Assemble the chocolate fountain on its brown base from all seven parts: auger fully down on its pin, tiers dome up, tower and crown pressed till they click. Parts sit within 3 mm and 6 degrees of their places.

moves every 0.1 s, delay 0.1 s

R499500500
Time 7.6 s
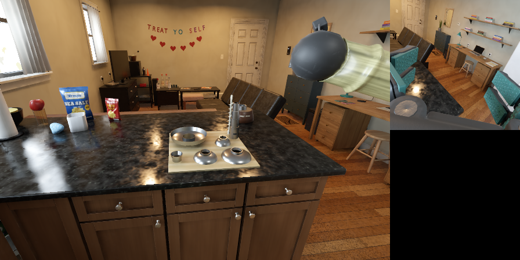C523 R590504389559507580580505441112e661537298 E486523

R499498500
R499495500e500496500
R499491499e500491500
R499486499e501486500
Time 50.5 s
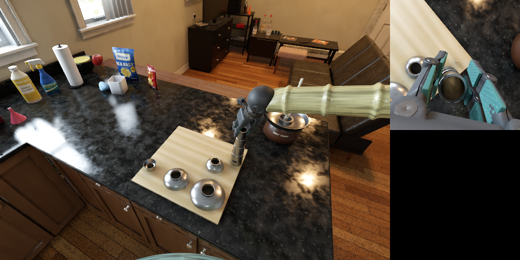C542 R549631397495591540599500512037e643542304 E518542

R499500499500500500490
R500498499500500500490
R501490501
R504481503
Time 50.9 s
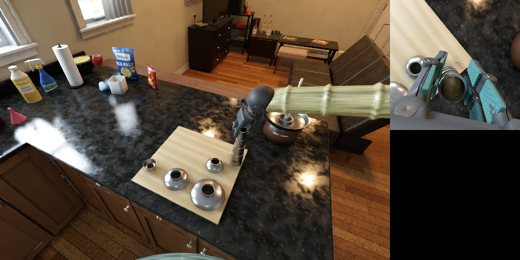C542 R549631397495591540599500512037e643542304 E518542

R509469507e504491492
R514460510
R519456513500501500500
R521455516500502500500
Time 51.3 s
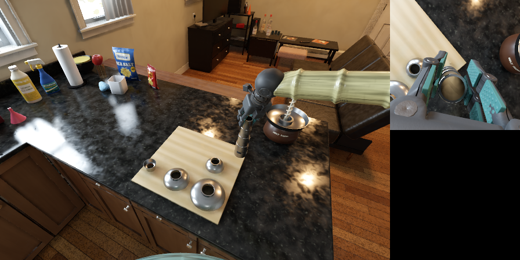C542 R554616401495592540599500512037e645537301 E518542

R523456518500502500500
R524457519500502500500
R525457519501502500500
R526458519501502500500e501492494
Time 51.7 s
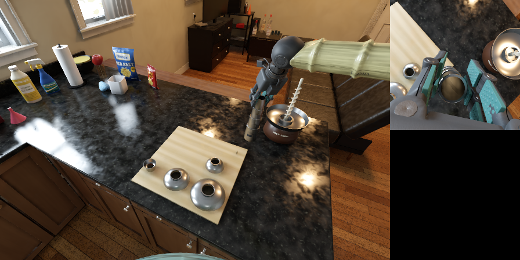C542 R565597409496592540600501509037e646530296 E518542

R527459520500502500500
R527460521500502500500
R527461521501502499500
R528461521501502499500
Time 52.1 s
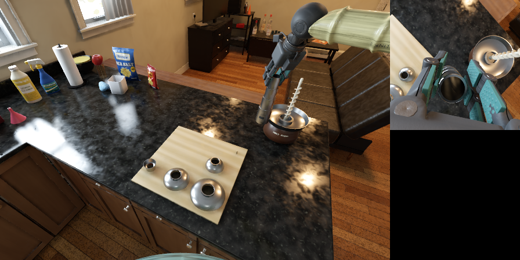C542 R577580417497592540600501507037e646526294 E518542

R529461522501503500500
R530463522
R531465523500502499500
R532466524500502499500
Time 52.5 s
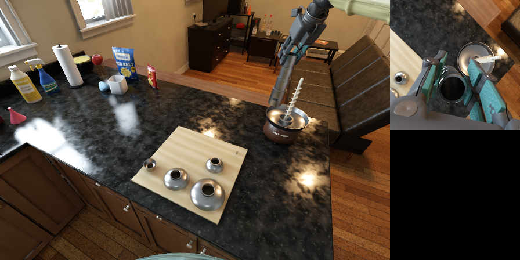C542 R592561429498592540600500503037e641522296 E518542

R532466525501502500500
R533467525501502500500
R534471526501502499500
R535475527501502499500
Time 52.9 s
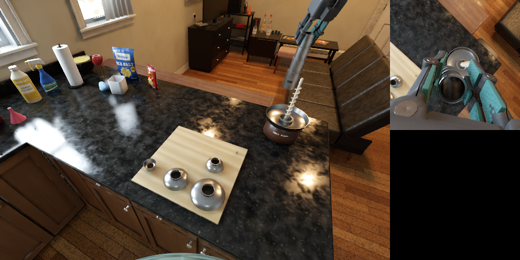C542 R605549438499592540600501501037e637520300 E518542

R534481527501502499500
R532488525
R525495519
R516500512
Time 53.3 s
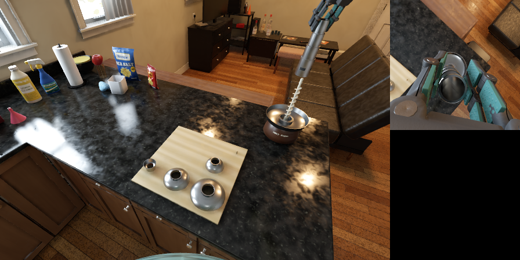C542 R620542449500592540600501499037e627521309 E518542

R507500506
hold
hold
R499500499
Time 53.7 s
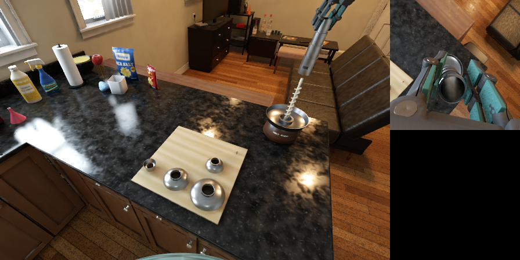C542 R623542452501591541600500499037e624522312 E518542

R500501500
R501506500499500500500
R501513501498500500500
R500519501
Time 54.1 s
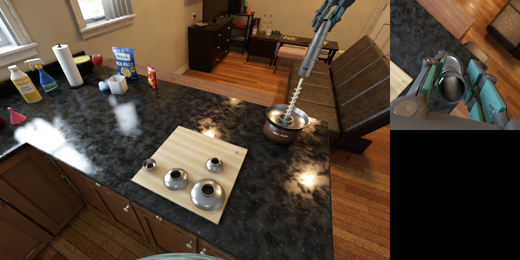C542 R623544452501592540600500499037e624522312 E518542

R499523500
R499524499
R499524499
R499521499
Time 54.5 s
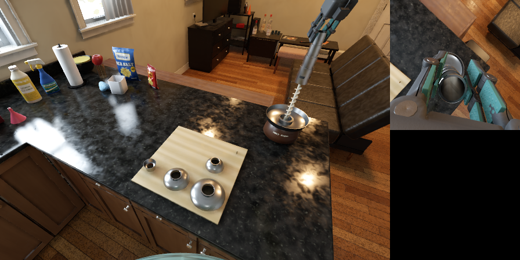C542 R623555452501592539600500499037e627526312 E518542

R499519500
R499521500
R499527499
R499537499
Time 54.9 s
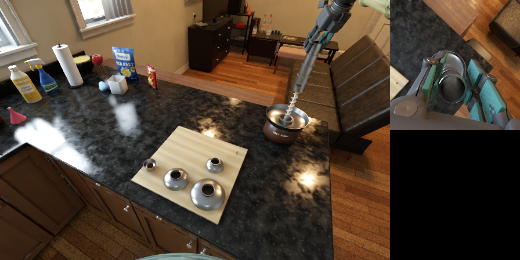C542 R623565452501592539600500499037e631530311 E518542

R499545499
R499549500
R499550500
R499547499
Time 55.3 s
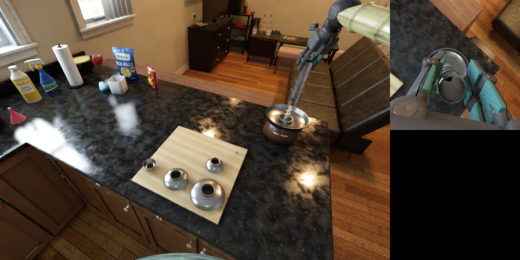C542 R623585452501592539600500499037e636538310 E518542

R499542499
R499532499
R499524499e504514501
R499516499
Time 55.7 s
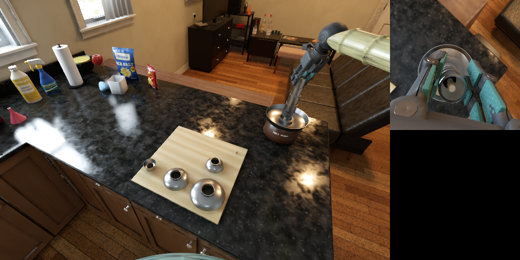C542 R623602452501592539600500499037e639545309 E518542

R499512499
R500510500
R499511500
R499512500
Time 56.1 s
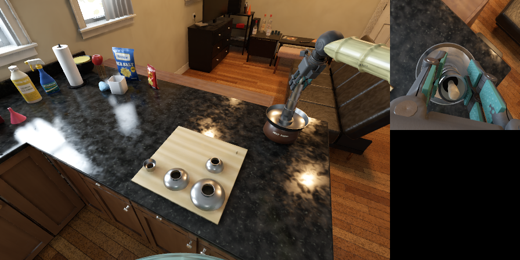C542 R623609452500592539600500499037e640550310 E518542

R499511501
R499511501
R499514502
R500516503
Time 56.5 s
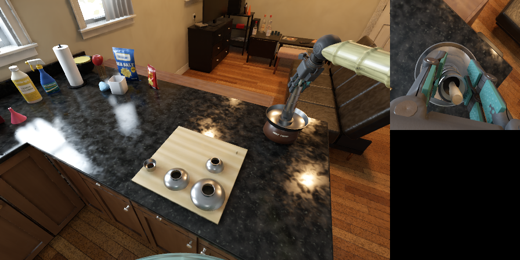C542 R623611452501592539600499499037e640551311 E518542

R501514503
R500514503
R500514503500500500500
hold
hold
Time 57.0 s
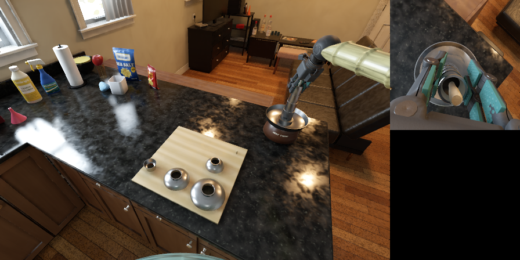C542 R623611452501592539600500498037e640551312 E518542

R500509502
R499504502
R499500501
R499497500
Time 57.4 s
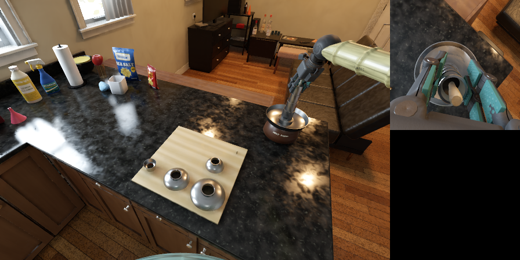C542 R623611452501592538600500498037e640551311 E518542

R499496500
hold
hold
R499496500501500500526
hold
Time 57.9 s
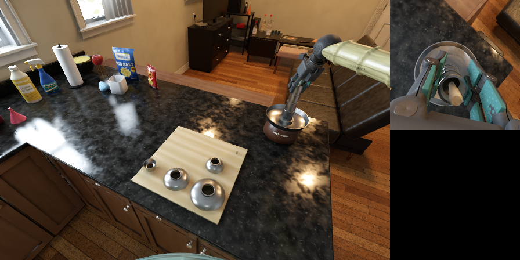C542 R623611451501592538600500498037e640550310 E518542

hold
hold
hold
hold
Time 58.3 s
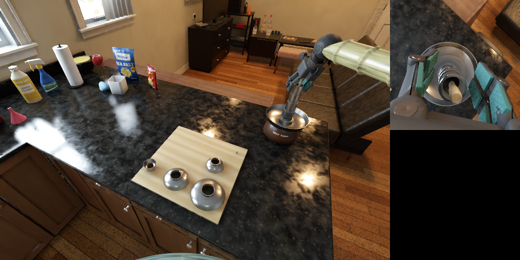C542 R623610452501592539600500498063e640550310 E518542

hold
R498498490500500500540
R496497479500499500540
R492496466501497501537
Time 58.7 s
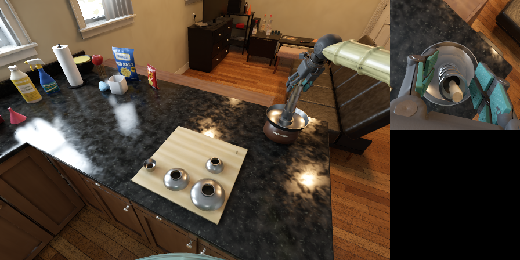C542 R623610450501592539600500498069e642550308 E518542

R486497457503495502500
R479501452504493503500
R473505452505492503500
R470509454505491503500
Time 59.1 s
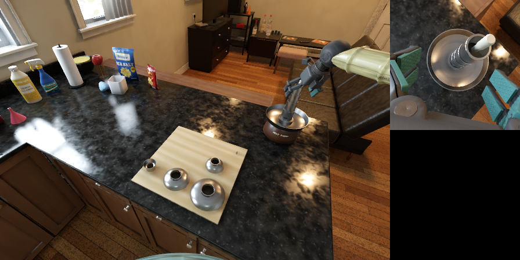C542 R617609433496590543600502505106e654547293 E518542

R468512455505491504500e525511465
R467513457506490504500e522513468
R466514458506489504500e519513471
R464515459506489504500e517514473
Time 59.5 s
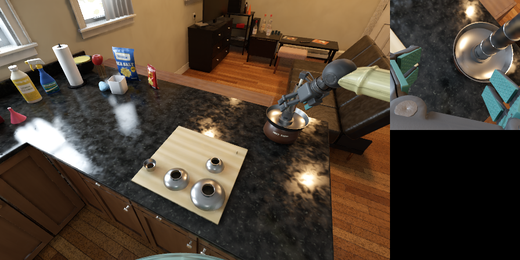C542 R603614413487585550598505518106e665549278 E518542

R462516461506489504500
R461517462507488504500
R462518463507488505500
R462519464507488505500
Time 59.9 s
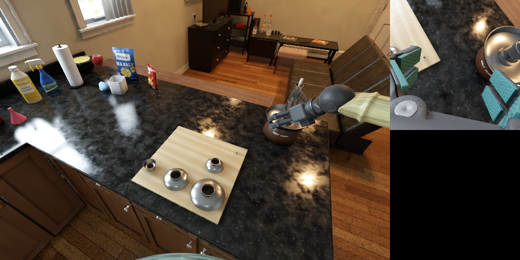C542 R587621396474579556593507535106e671555267 E518542

R461520465507488504500e507520488
R460521465507488504500e505522491
R459521467508488504500e505522492
R459522468508488504500e504523495
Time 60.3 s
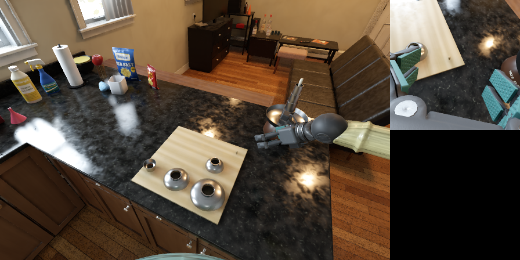C542 R570629381459571558586507551106e674563261 E518542

R458523468507489504500e501526500
R458523470506489504500e500527504
R457524471506489504500
R457523473506490504500
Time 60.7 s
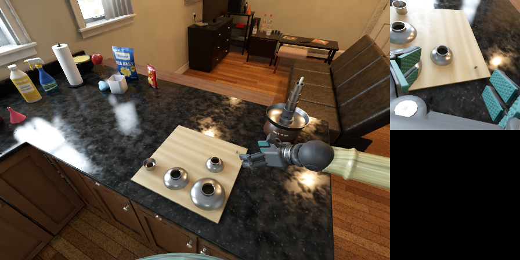C542 R552637367446562557575505565106e675573261 E518542

R457526474506491504500
R458526476506492503500
R457526478505493503500
R459526482504494502500e485549511
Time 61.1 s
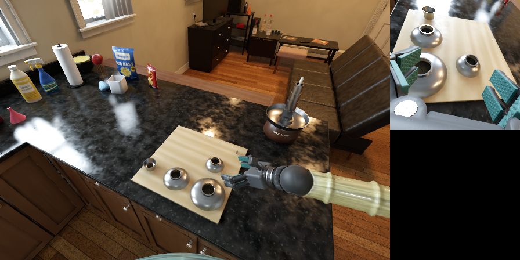C542 R533648356436554554565502576106e672590266 E518542

R463525485503496501500
R472519490501498501500
R482513494
R491506498
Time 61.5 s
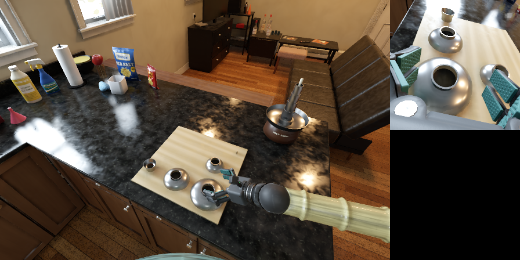C542 R518659349431550552561500580106e666609271 E518542

R497502499
hold
hold
R495505504
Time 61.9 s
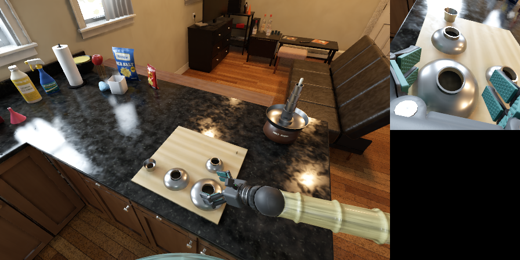C542 R515661348431550552560500580106e664612272 E518542

R491510507
R491512507
R494511504
R497507501
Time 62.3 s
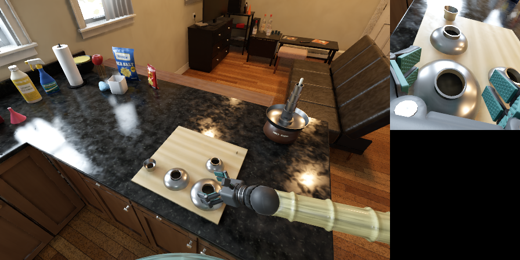C542 R513665350431550552560500580106e662615274 E518542

R499502500
hold
hold
R499500500500500500460
R500500500500500500460
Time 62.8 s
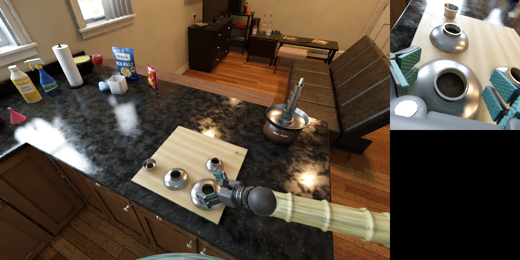C542 R512666351431550552560500580106e661617275 E518542

R500500500500500500460
R500500500500500500460
R499500500500500500460
R499500500500500500490
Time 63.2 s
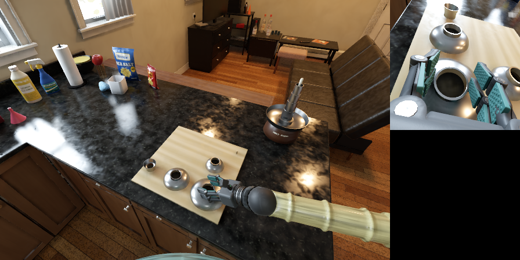C542 R512666351431550552560500580057e661617275 E518542

R501494501500500500490
R503485502500500500490
R507474507500501500500
R514465514500503500500
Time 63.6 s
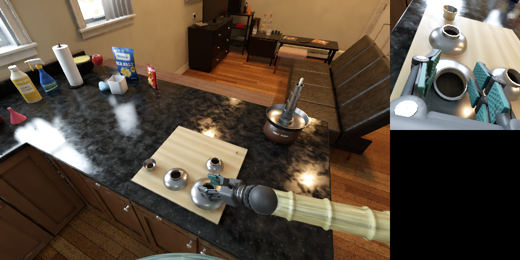C542 R513663351431550552561500580056e662614275 E518542

R521459519500505500500
R525457523500507500500e511471494
R528458525500509500500
R529461526500509500500
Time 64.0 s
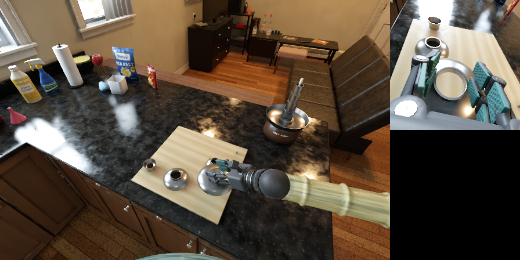C542 R523645361436550558567501574056e667599273 E518542

R531462528501510500500
R531463528501511500500
R532464528500511500500
R532465529500511500500
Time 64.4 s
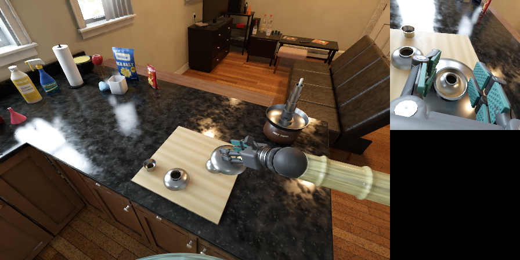C542 R535630371444550566577500564056e670590271 E518542

R532465530500512500500e503484497
R533467530500512500500e501488498
R535468531501512500500
R535468531501513500500
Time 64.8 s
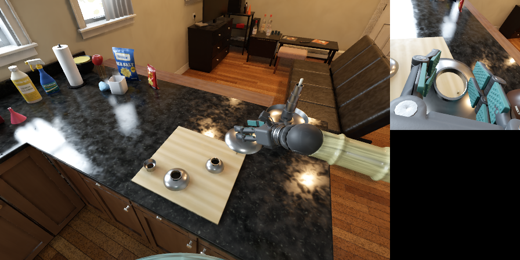C542 R550616384456550575587501550056e671583269 E518542

R535469531500513500500
R535470531500513499500
R535471531500513499500
R536472532500512500500e497489506
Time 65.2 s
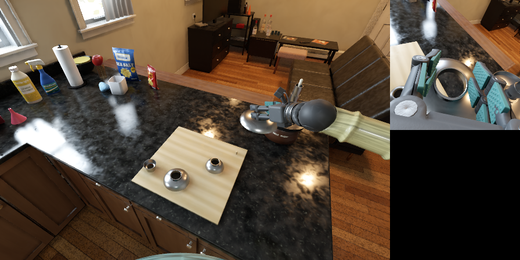C542 R568601400473550582595500531056e671574271 E518542

R536472533500512500500e497491507
R537474533501512500500e495490509
R537474533501512499500e495489510
R537477533500511499500e493491513
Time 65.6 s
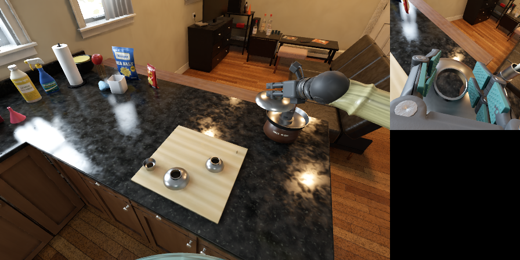C542 R582589412486550585599501516056e670568273 E518542

R538479534500511500500
R538482535501510500500
R540484535501509499500
R540487535500509499500
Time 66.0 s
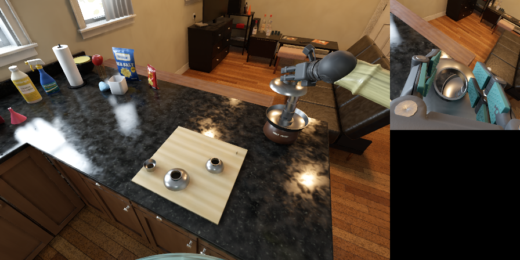C542 R600581427500551586600501500056e667566279 E518542

R538492534500508500500e491500515
R536500533500505500500
R530506527501503499500
R521508518
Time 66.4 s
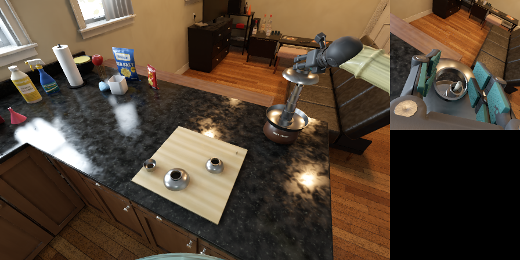C542 R619579444510551585599500489056e662565286 E518542

R510507509
R502503503
R498500500500500500500
hold
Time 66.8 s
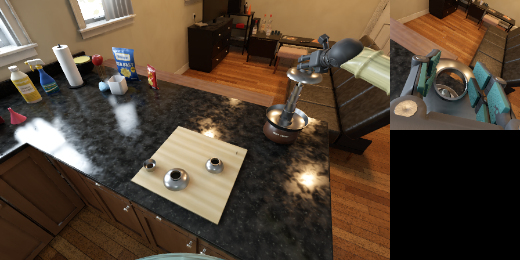C542 R623581448510550586599500488056e662565287 E518542

hold
R499510501
R499521501
R499534501
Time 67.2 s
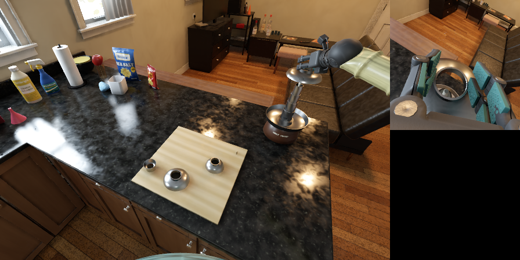C542 R623582448510550586599500488056e662566287 E518542

R500542500e502521498
R500546500e502525499
R500546500e500524500
R499542500e500522499
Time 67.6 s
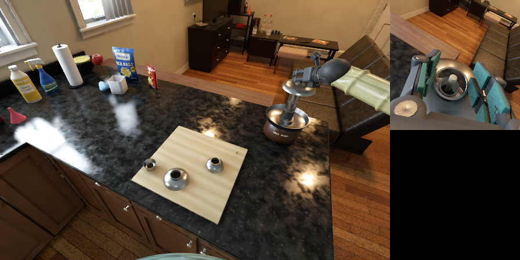C542 R623599448510550586599500488056e662573287 E518542

R498537500
R498528500
R499518499
R500508499
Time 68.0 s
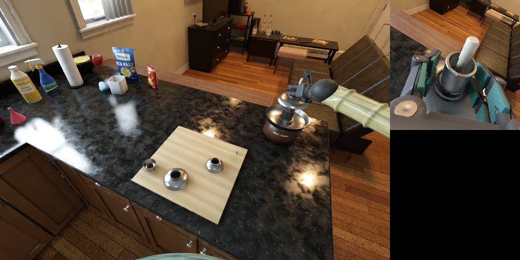C542 R623616448510550586599500488056e662582287 E518542

hold
hold
hold
R499502500
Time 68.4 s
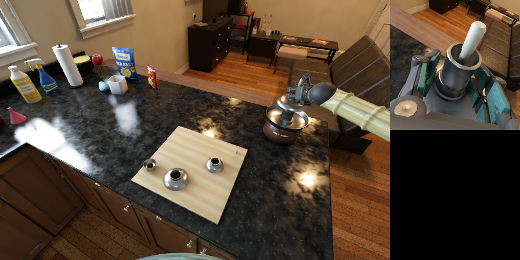C542 R623618448510550586599500488056e662583287 E518542

R499505499
R499507499
R499508500
R499511500
